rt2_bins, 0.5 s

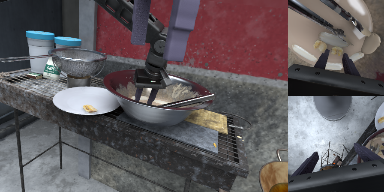R 459 -55 1153, 0 0 -100, 0 100 0, 110. L 616 269 891, 4 36 -93, -99 14 1, 42. Camera 337 -301 1179, 41 83 -38, 91 -38 14

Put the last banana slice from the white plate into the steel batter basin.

0 128 128 128 128 128 128 0 125 126 143 119 126 133 158
